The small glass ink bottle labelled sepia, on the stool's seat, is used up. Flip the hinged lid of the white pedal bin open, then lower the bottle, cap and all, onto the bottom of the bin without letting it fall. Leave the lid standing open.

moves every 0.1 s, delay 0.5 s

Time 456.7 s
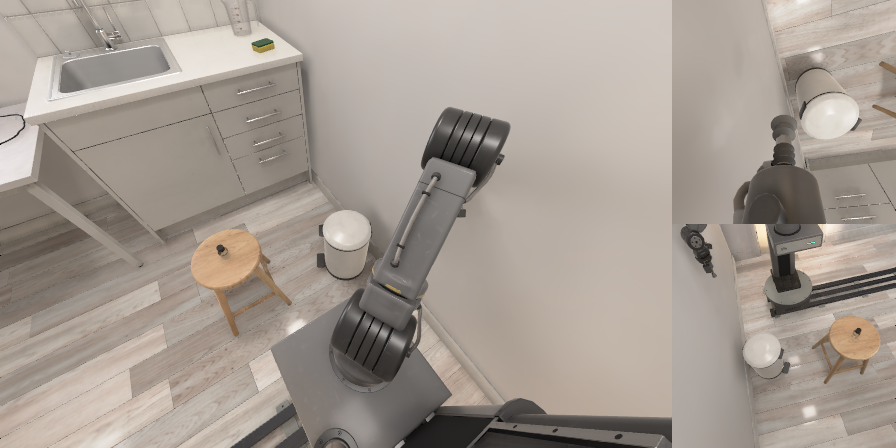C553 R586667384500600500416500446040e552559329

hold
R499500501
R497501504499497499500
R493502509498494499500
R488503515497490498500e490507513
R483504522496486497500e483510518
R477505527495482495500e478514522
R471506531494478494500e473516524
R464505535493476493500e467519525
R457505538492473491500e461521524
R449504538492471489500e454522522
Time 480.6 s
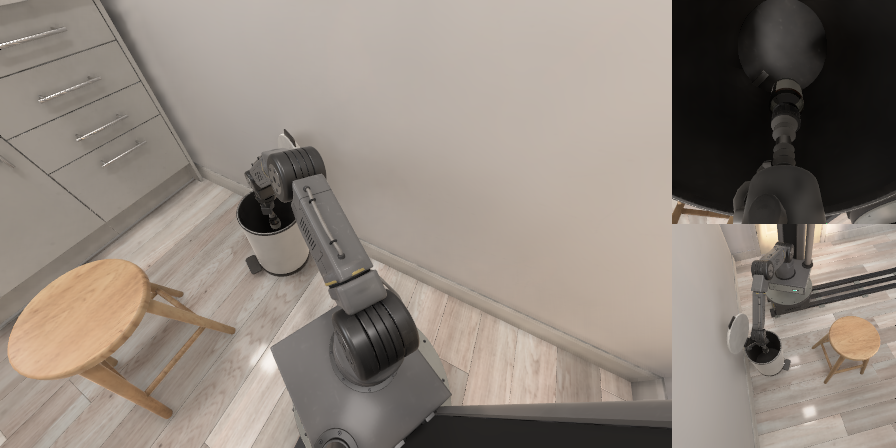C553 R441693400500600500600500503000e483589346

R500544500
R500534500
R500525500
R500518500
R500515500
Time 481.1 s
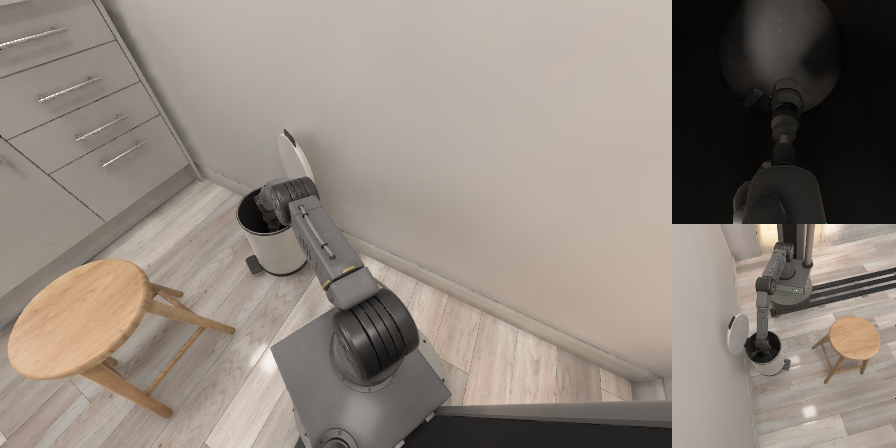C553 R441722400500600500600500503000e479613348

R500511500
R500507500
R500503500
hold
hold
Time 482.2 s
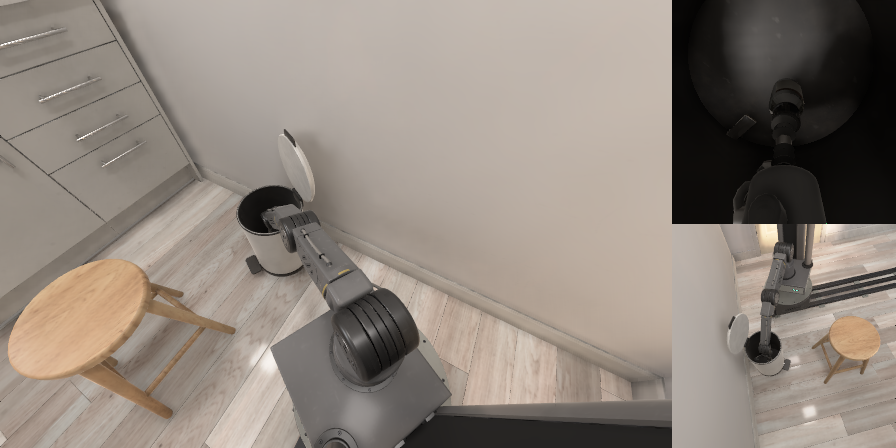C553 R440743400500600500600500503000e479638345

hold
hold
R500498500
R500494500
R500482500
R500466501
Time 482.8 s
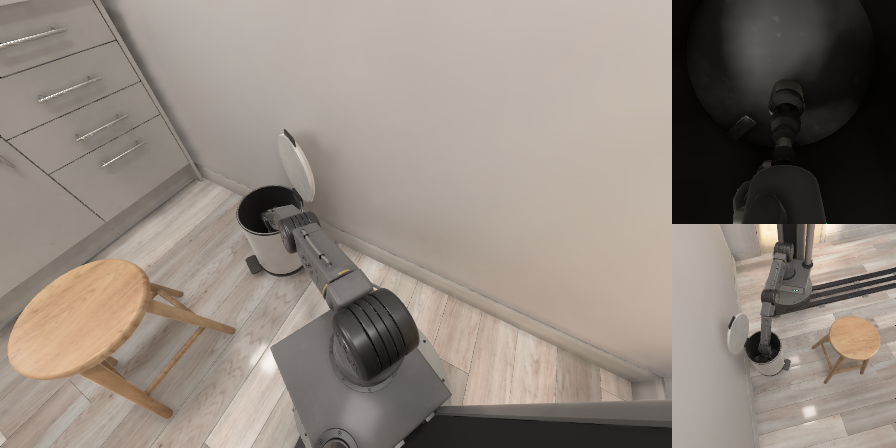C553 R440743400500600500600500503040e479638344

R500454501
R500449500
R500447500
R500447500
R500447500
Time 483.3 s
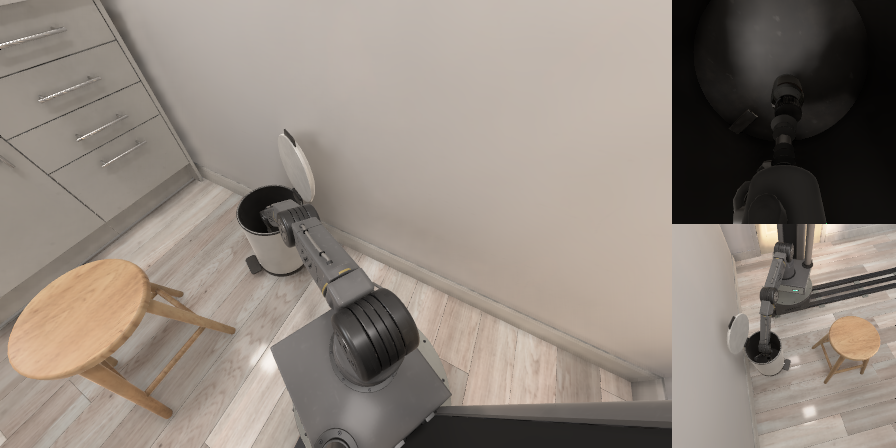C553 R440737400500600500600500503040e479632346

R500447500
R500447500
R500448500e504463489
R499448499
R498447499
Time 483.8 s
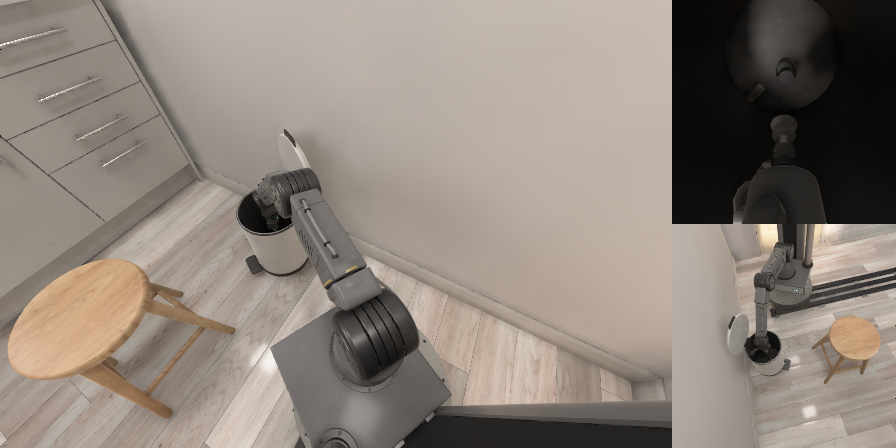C553 R440706400500600501600500503040e481599347

R498447499
R496448498
R494448497
R492448495
R493455496
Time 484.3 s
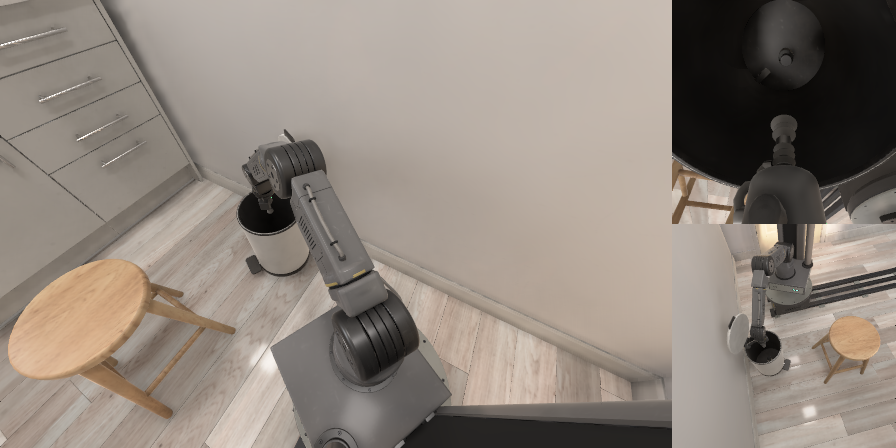C553 R440680399500600501600500503040e483582343

R495467497
R497480498
hold
hold
hold
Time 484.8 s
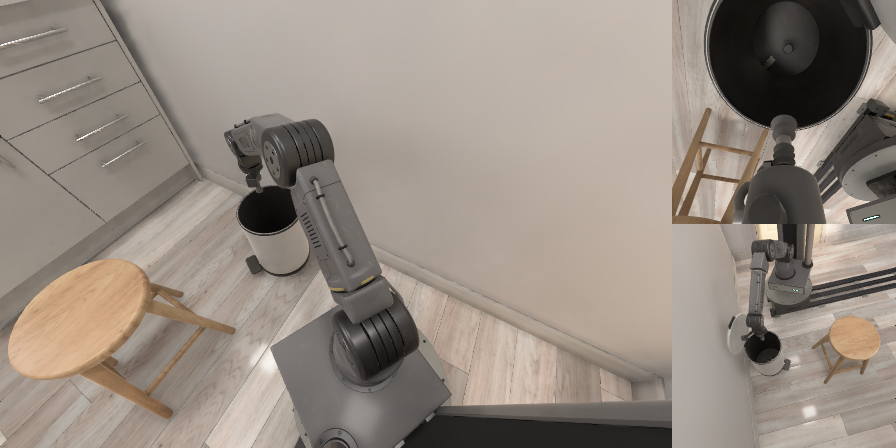C553 R437651398500600501600500503040e487567336

R500500500
hold
hold
hold
hold
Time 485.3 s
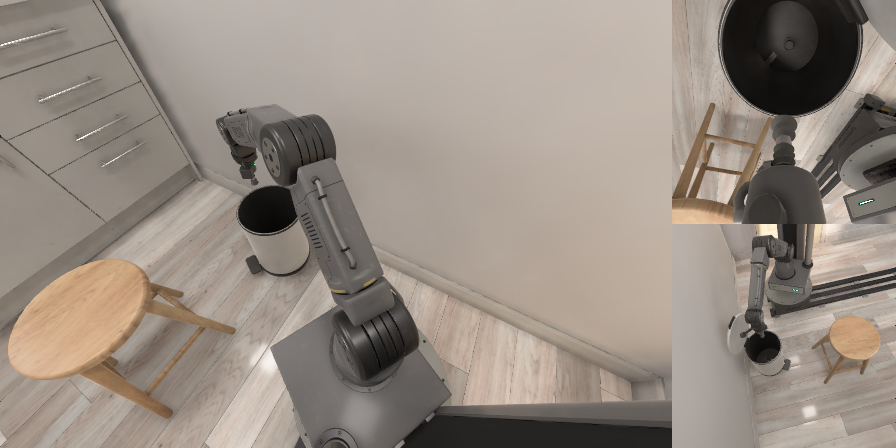C553 R436643397500600500600500503040e488563333

hold
hold
hold
hold
hold
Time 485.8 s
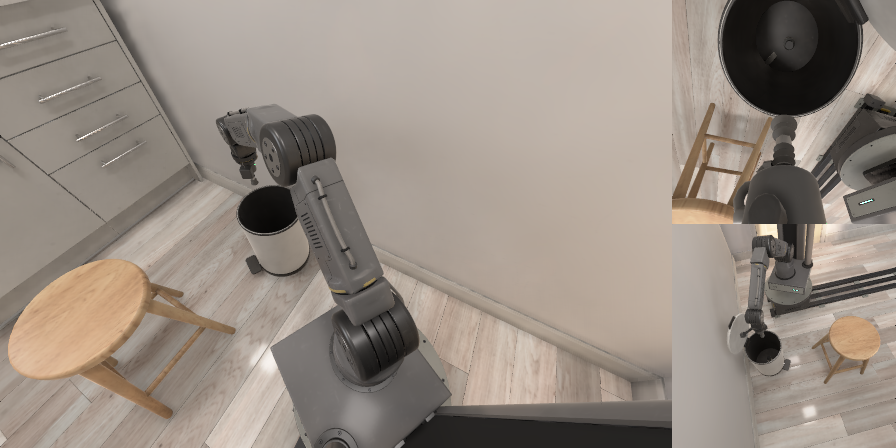C553 R436643397500600500600500503040e488563333

done
